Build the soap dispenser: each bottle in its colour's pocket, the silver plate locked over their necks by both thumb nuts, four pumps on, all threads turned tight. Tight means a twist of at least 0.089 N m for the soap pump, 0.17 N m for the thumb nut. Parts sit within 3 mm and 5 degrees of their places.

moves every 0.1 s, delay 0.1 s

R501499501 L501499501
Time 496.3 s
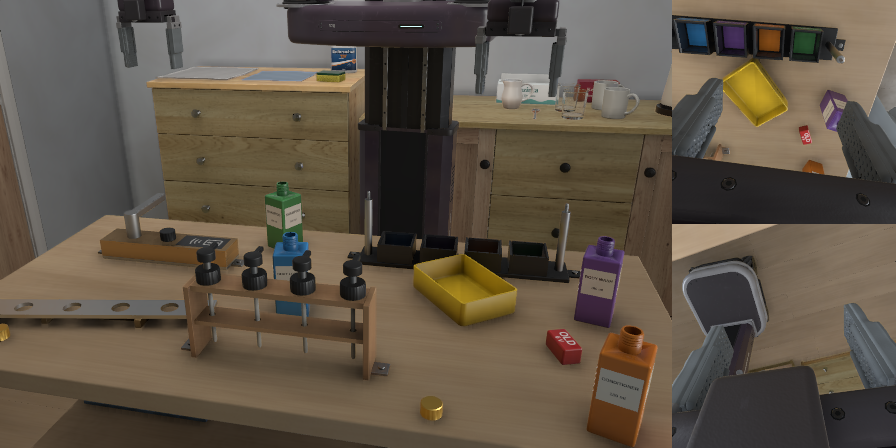C522 R414541553499600500406499534094e449428577 L571544479500600499594500466094e574431522

R501502501 L501502501
R500509501e499510499 L500509501e500510499
R500517501e500518500 L500518501e500518499
R501522501e500523500 L500523501e500523499
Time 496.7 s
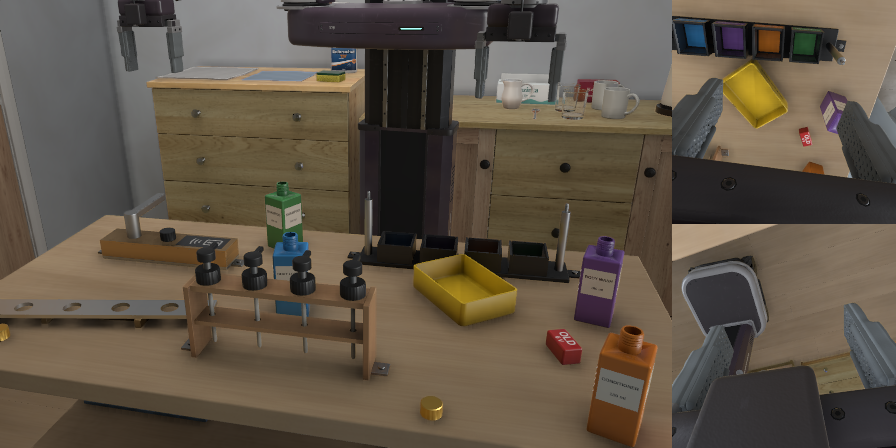C522 R414544553499600500406499534094e449430577 L571547479500600499594500466094e574432521

R501522500e500522499 L501522501e500522499
R501518501e501520500 L501518501e500520501
R501511501e502514501 L501511501e500514503
hold
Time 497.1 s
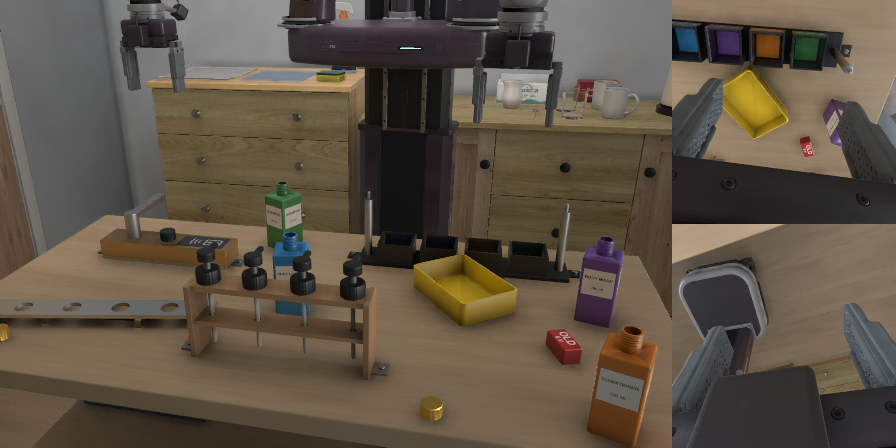C522 R414553553499600500406499534094e449439577 L571556479500600499594500466094e574442521

R500499501
hold
hold
hold
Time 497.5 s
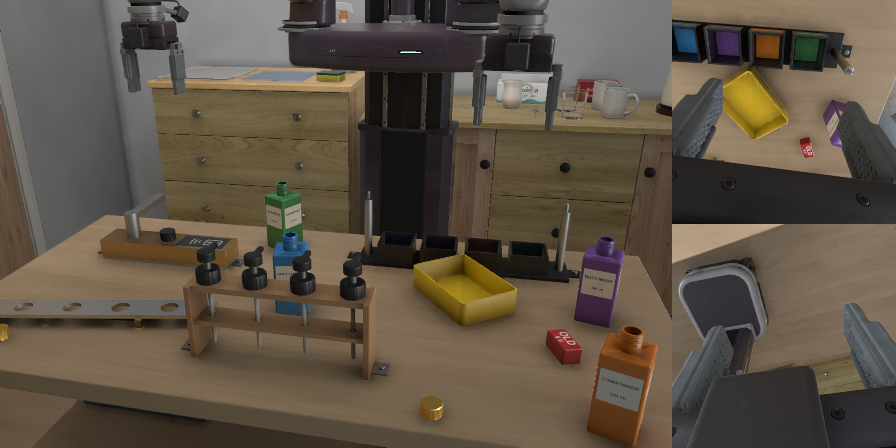C522 R414553553499600500406499534094e449441577 L571556479500600499594500466094e574443522

L493499503500501500469
R501499501 L484499505500503500500
L469499509500510500500
L455499513500519500500
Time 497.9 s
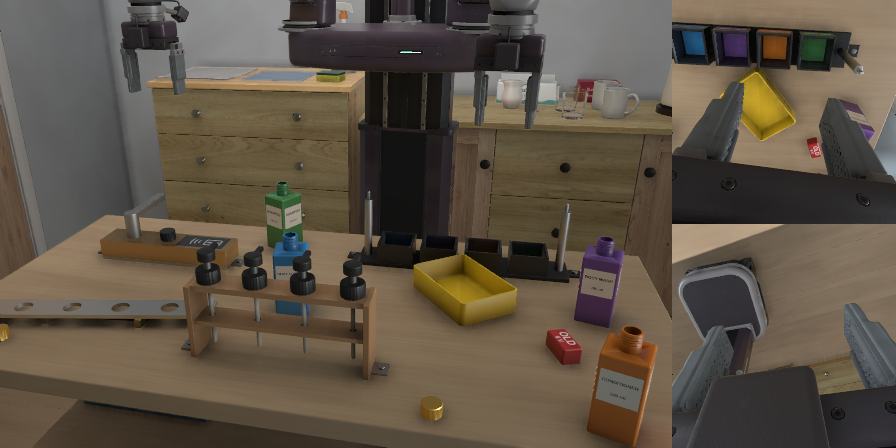C522 R414553553499600500406499534094e449441577 L566556480500600499593500462063e572443522

L447499515500528500500
L443500516500534501500
L441500517500536501500
L441499517501536501500
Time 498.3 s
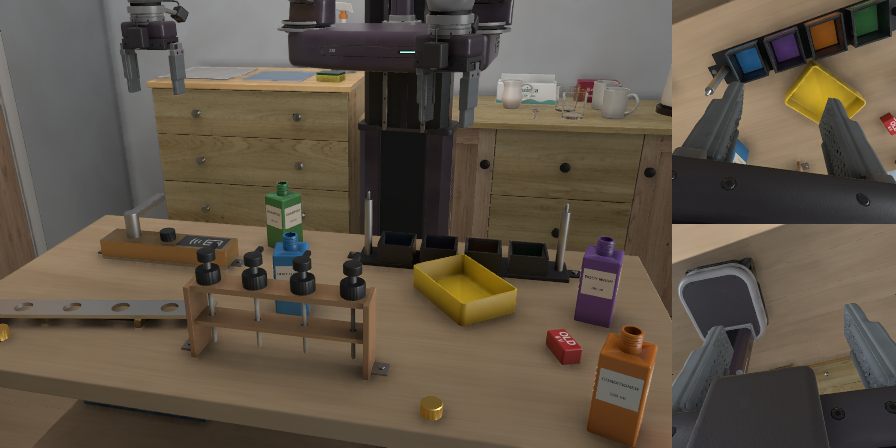C522 R414553553499600500406499534094e449441577 L543556486501600499569499428063e560443525

L441499516501537501500
L441500516501537501500
L441501517501536501500
L441503516500536501500
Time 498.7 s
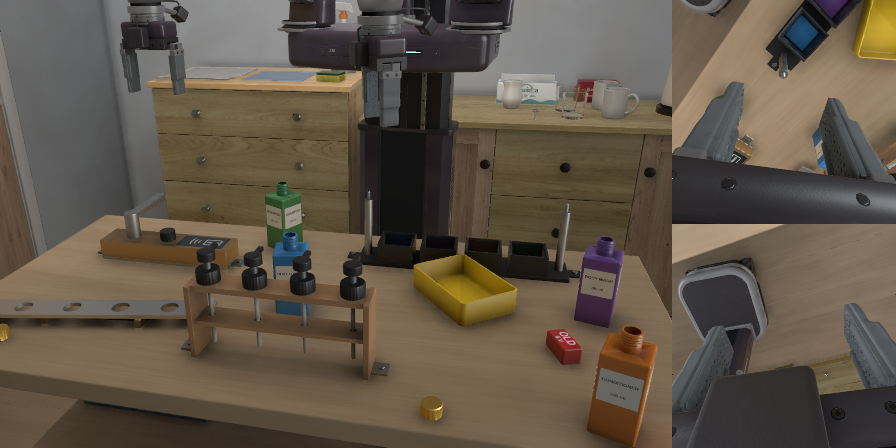C522 R414553553499600500406499534094e449441577 L518556493501600500523499403063e546445529

L442507516500537501500
L443513516501537501500
L446522515501536502500
L453531513501535502500
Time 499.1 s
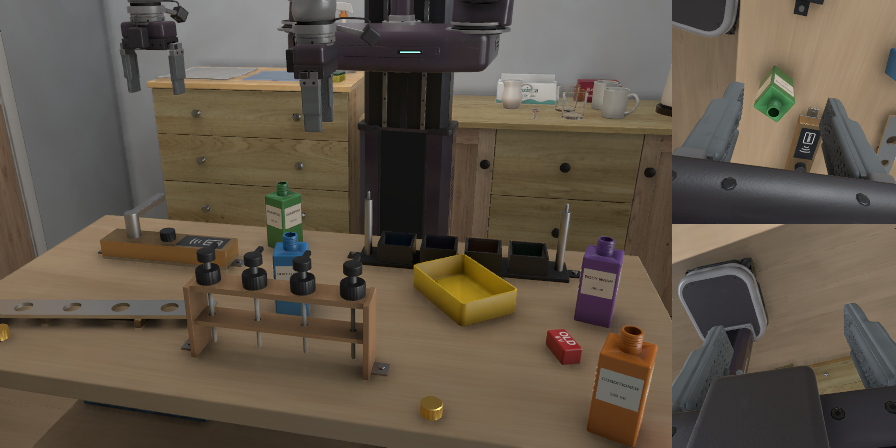C522 R414553553499600500406499534094e449441577 L493560499501600500471500404063e532452532

L465540510500531501500
L476543507500525501500
L488535504500514502500
L496524502500506502500
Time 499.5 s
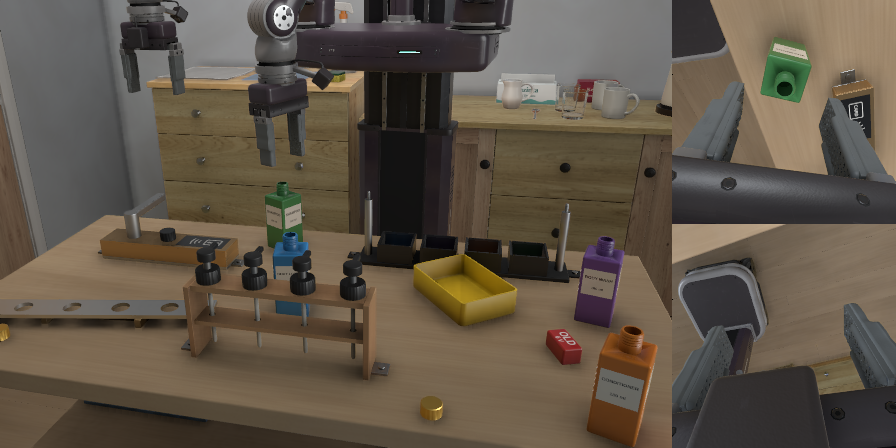C522 R414553553499600500406499534094e449441577 L479577503501600500435501424063e519468531

L500511500
L501503500
hold
hold
hold
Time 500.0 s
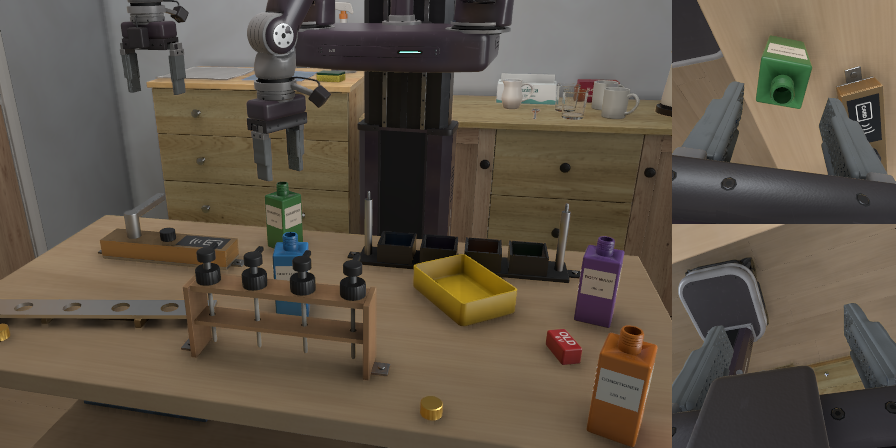C522 R414553553499600500406499534094e449441577 L478581503500600500433500425063e517473531

hold
L503499501
L503498501
hold
hold
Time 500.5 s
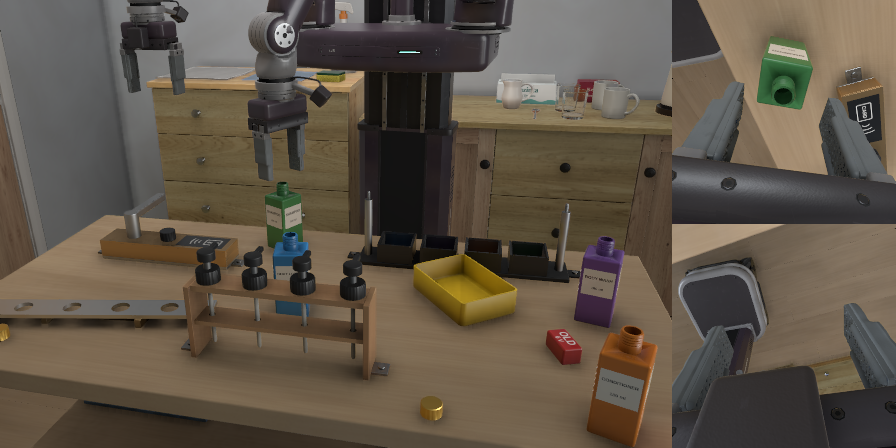C522 R414553553499600500406499534094e449441577 L479581503500600500433500425063e517473531

hold
L501508501500501500500
L501518502
L501528502
L501531501
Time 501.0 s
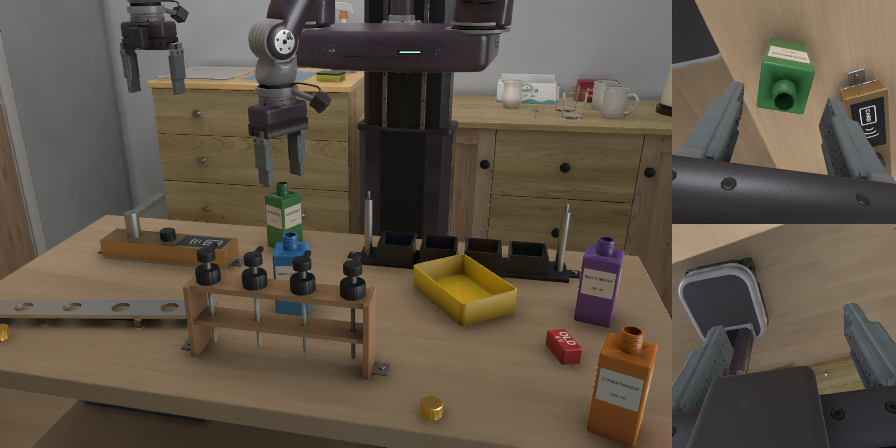C522 R414553553499600500406499534094e449441577 L479585504500600500433500426063e517475530

L501525500
L501515500
L501506501
hold
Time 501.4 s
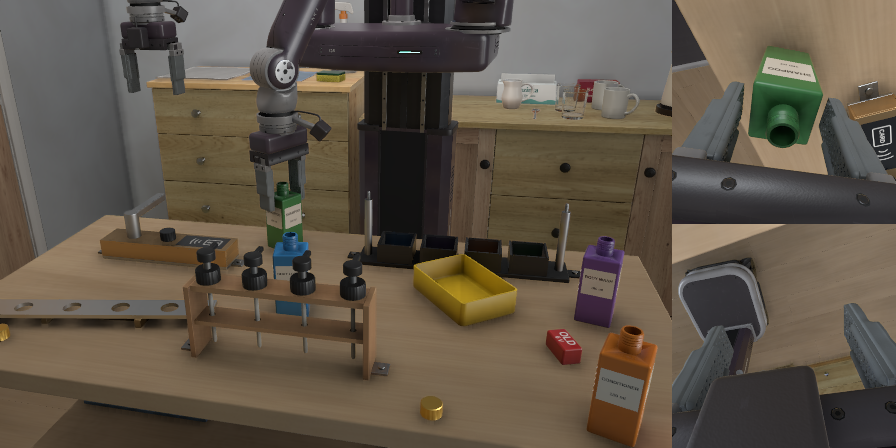C522 R414553553499600500406499534094e449441577 L478595503500600500433500426063e515484529

hold
hold
L501499500499500500481
hold
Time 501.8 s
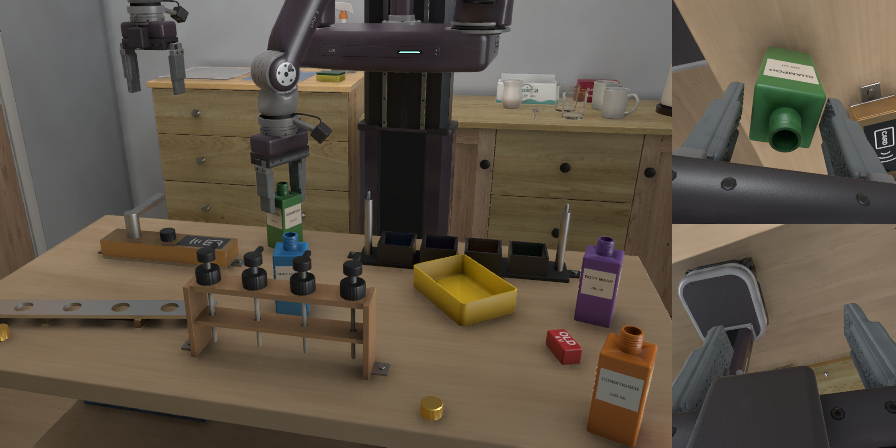C522 R414553553499600500406499534094e449441577 L479596504500600500433500426063e515484529

hold
hold
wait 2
L501492500
L502483500
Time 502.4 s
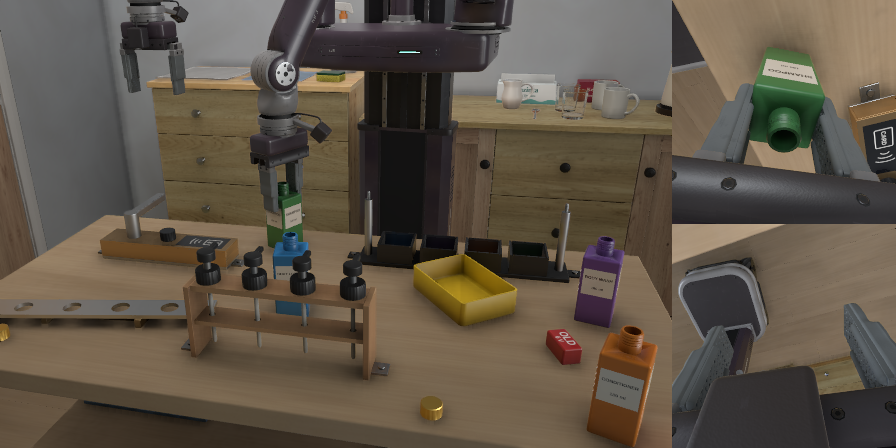C522 R414553553499600500406499534094e449441577 L479596504500600500433500426047e514484529

L503469500
L506457499500499500500
L513448497501497500500
L521444495501494500500
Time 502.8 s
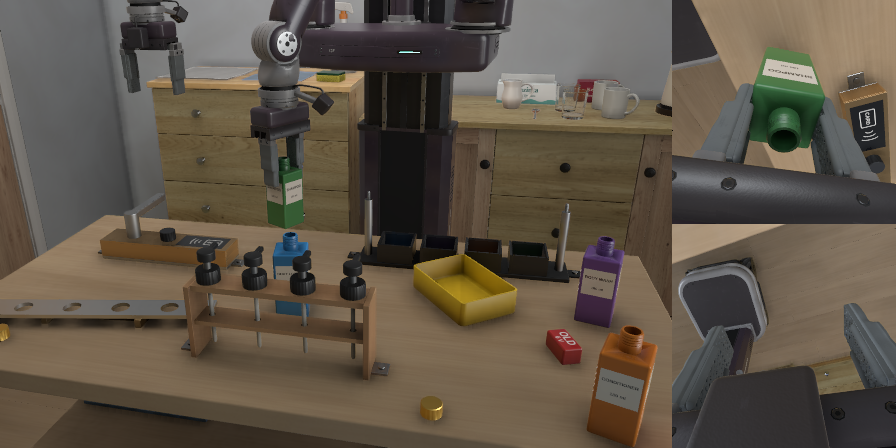C522 R414553553499600500406499534094e449441577 L480582503499600499434499425047e517474530

L532448492500493499500
L541455489500493499500
L549465486501493499500
L555475484501493499500
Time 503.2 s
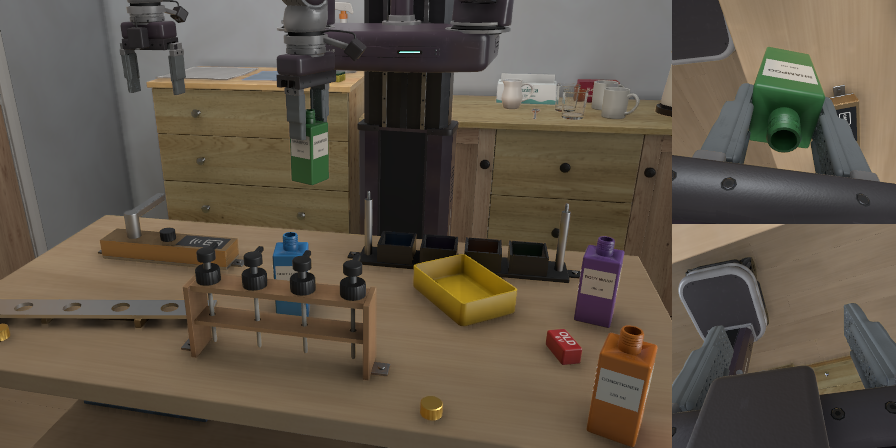C522 R414553553499600500406499534094e449441577 L494561499499600499441499419047e529456532

L559485483500492499500
L560492483500492499500
L561496484500492499500
L561498483500493499500
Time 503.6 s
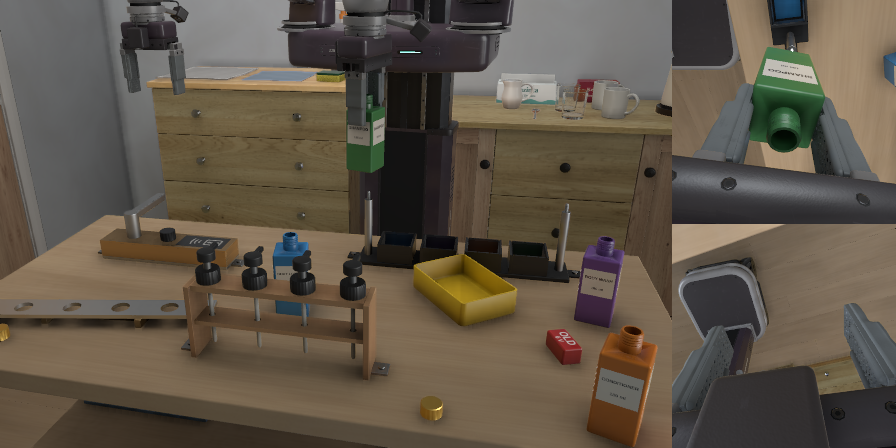C522 R414553553499600500406499534094e449441577 L518556492499600500450500413047e543447529

L562499483500493499500
L561500483500493499500
L561501483500492499500
L560503483500492499500
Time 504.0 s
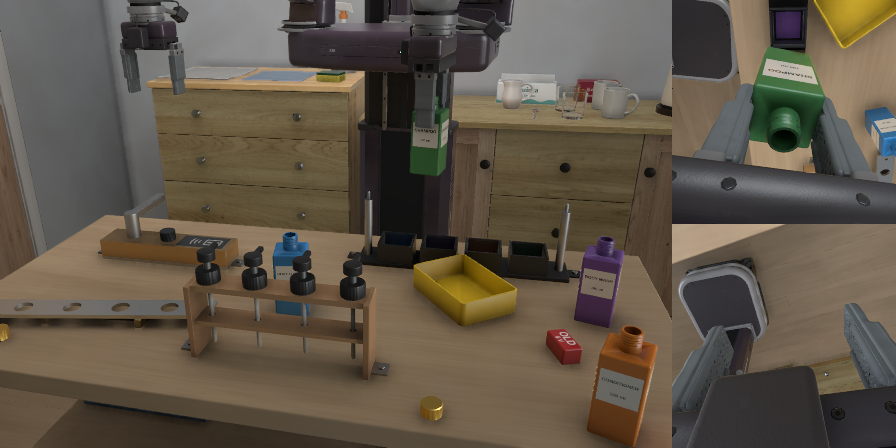C522 R414553553499600500406499534094e449441577 L543556484500600500459500409047e557444525

L560508482500492499500
L559513483499493499500
L555522484499493499500
L549531486500493500500
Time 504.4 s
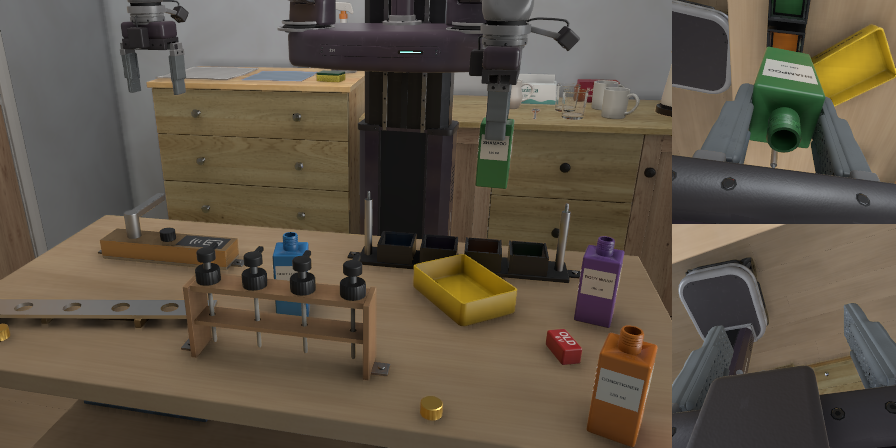C522 R414553553499600500406499534094e449441577 L568560477500600500469500405047e570446520

L536541491500495500500
L522545495499497499500
L510537498
L503524500
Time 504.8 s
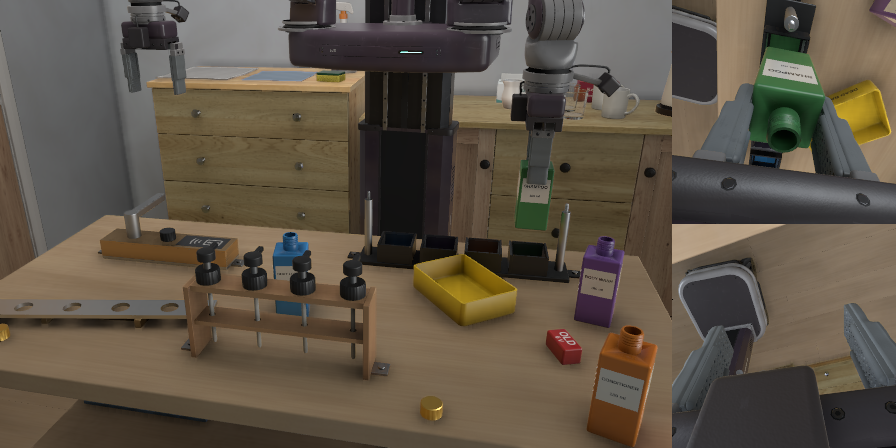C522 R414553552499600500406499534094e449441577 L581577473500600501476501403047e579458510

L500511502
L500503502
hold
hold
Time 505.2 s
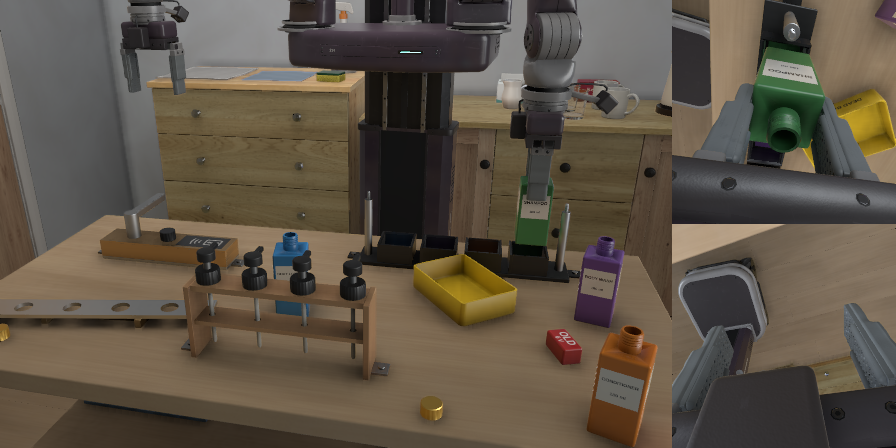C522 R414553553499600500406499534094e449441577 L581582473500600500476500403047e579463507

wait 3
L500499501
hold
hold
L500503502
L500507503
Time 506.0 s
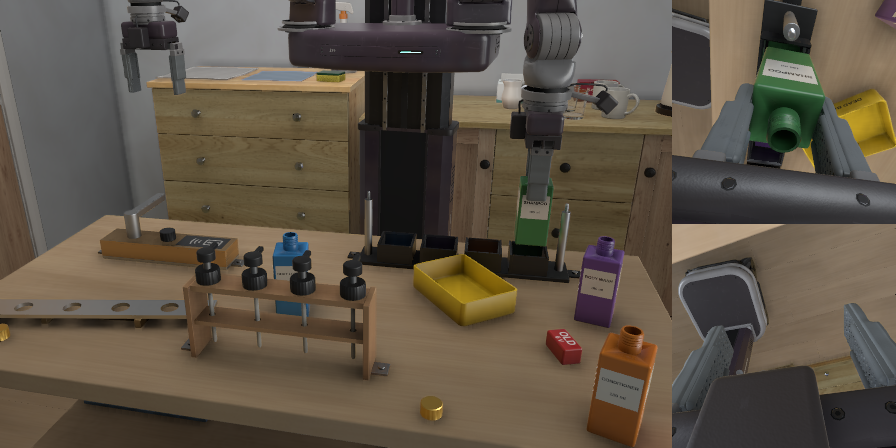C522 R414553553499600500406499534094e449441577 L581582473500600500476500403047e579463507

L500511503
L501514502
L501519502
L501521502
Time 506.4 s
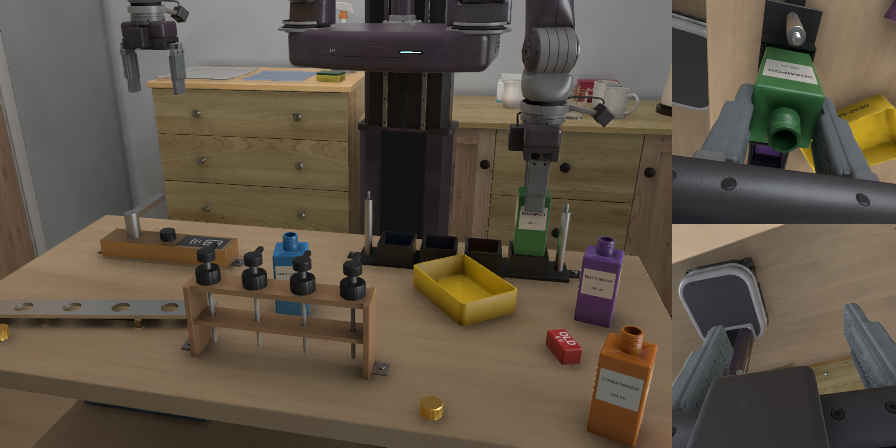C522 R414553553499600500406499534094e449441577 L581588474500600500476500403047e579467505

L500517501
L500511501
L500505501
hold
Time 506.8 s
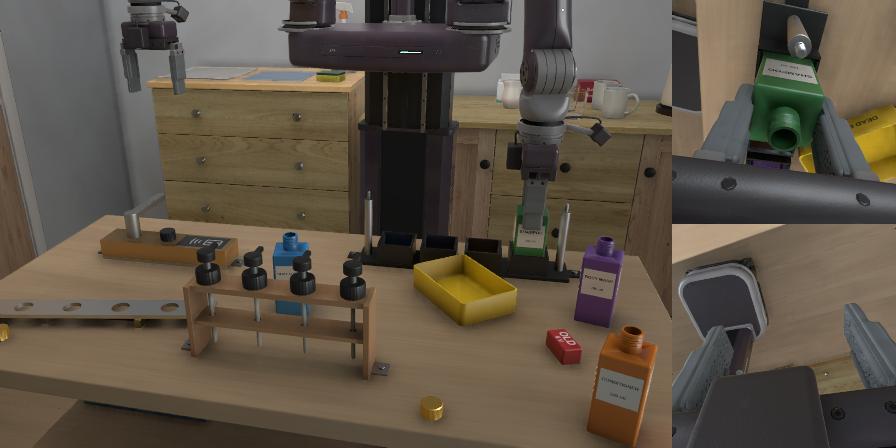C522 R414553552499600500406499534094e449441577 L581594474500600500476500403047e580473503

hold
hold
L501499501500500500516
hold
hold
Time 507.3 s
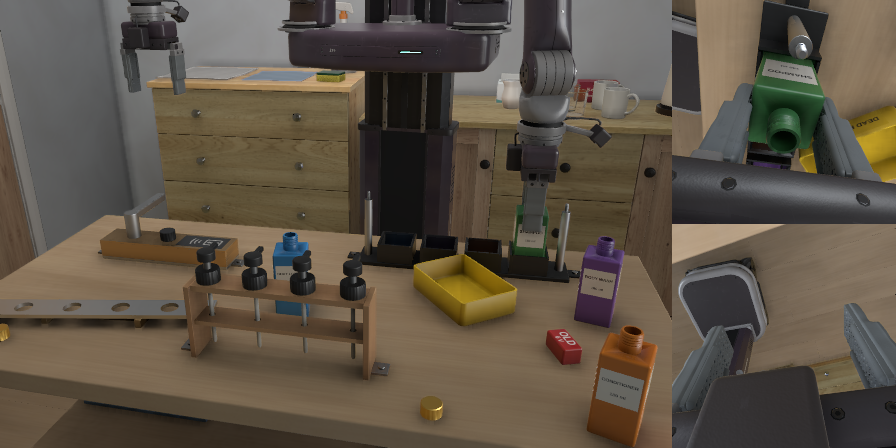C522 R414553553499600500406499534094e449441577 L581594474500600500476500403063e580473503

hold
L500495501
L500488501
L501476499
L502461496
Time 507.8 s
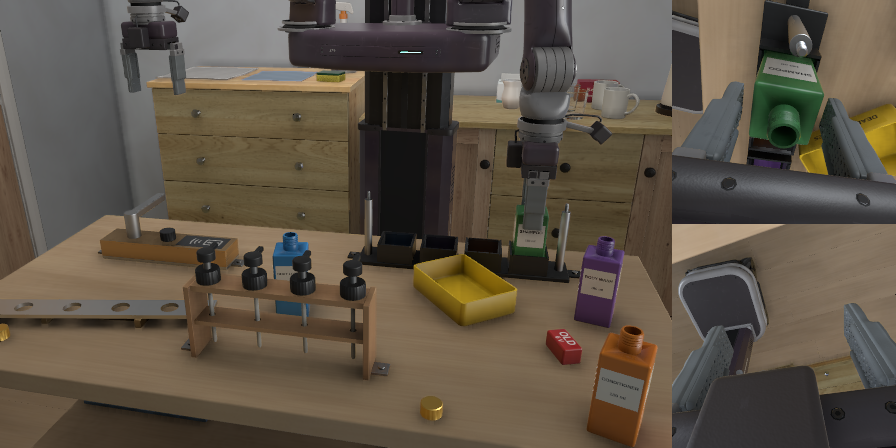C522 R414553552499600500406499534094e449441577 L581592474500600500476500403063e580472503

L506460485500503500500
L512470465500508500500
L518484450501511501500
L521493443500512501500
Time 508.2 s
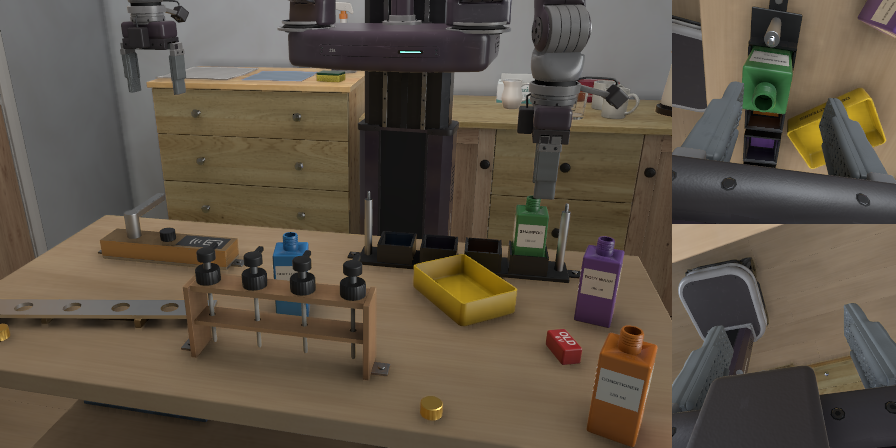C522 R414553553499600500406499534094e449441577 L583578467501600499471499404063e581463506

L520501445500511500500
L519505449499511500500
L515508461499509500500
L509511477
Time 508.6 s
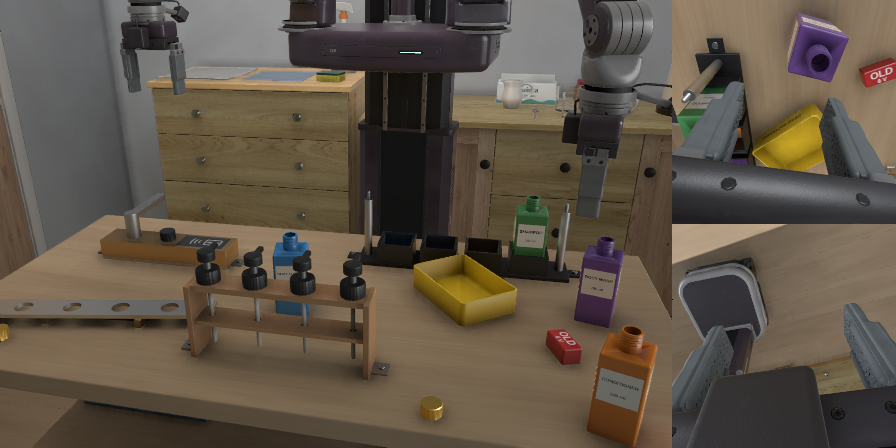C522 R414553552499600500406499534094e449441577 L592577443500600501455501411063e585478498

L504510490
L501505497
hold
L500499501499501500500
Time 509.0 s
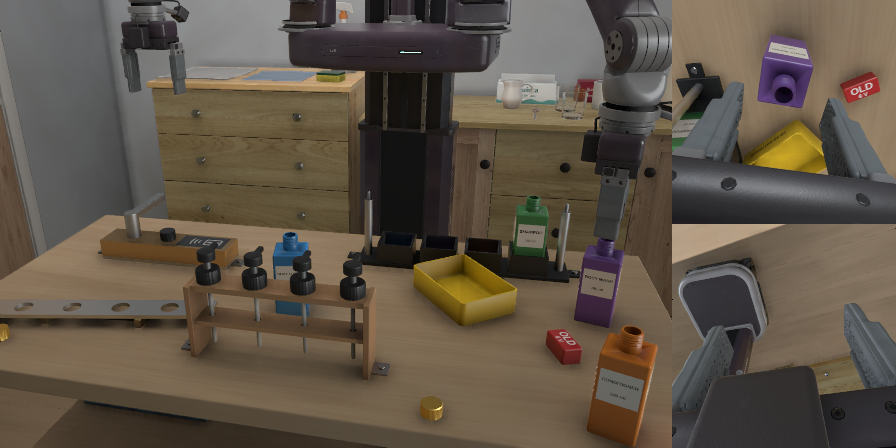C522 R414553552499600500406499534094e449441577 L594581437500600500451500413063e587487495

L500499501
hold
L500504501
L500512501
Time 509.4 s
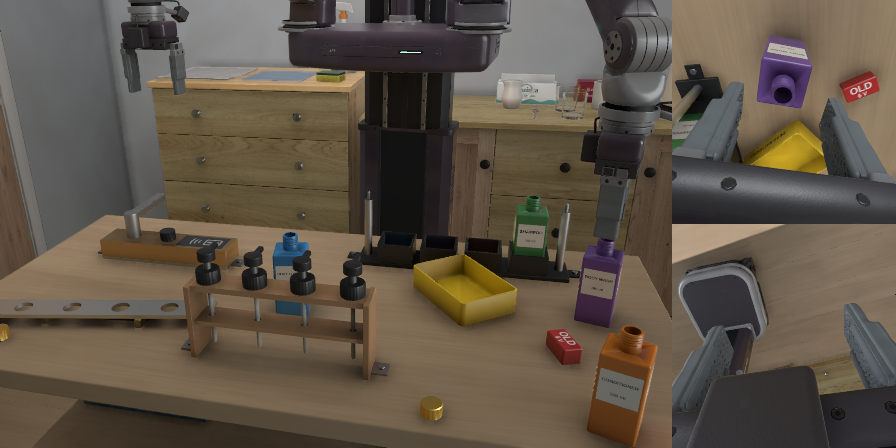C522 R414553553499600500406499534094e449441577 L594581437500600500451500413063e587487496

L500522501
L500530501499500499500
L501528501
L500520502
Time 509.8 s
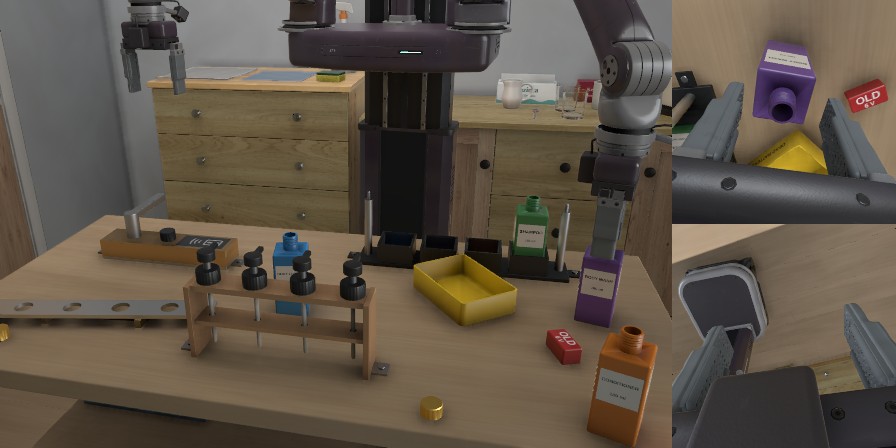C522 R414553553499600500406499534094e449441577 L594590437500600500451500413063e587494495

L500510501
L500503501
hold
hold
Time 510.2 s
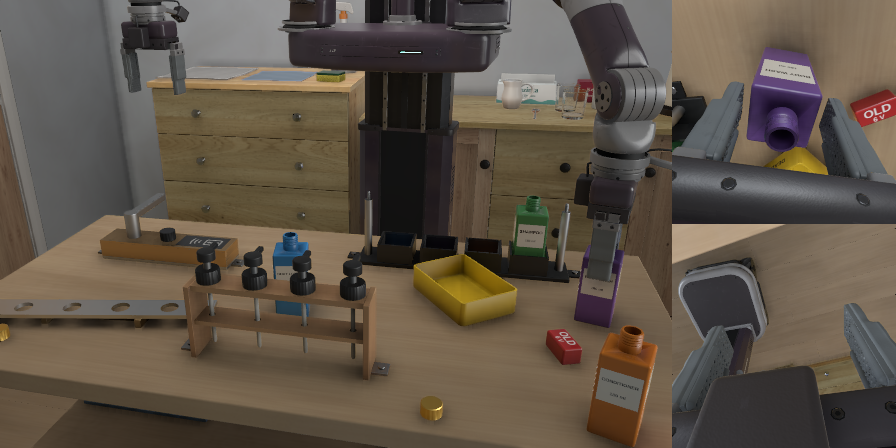C522 R414553553499600500406499534094e449441577 L594596437501600499451499413063e587499494

hold
L500499501500500500481
hold
hold
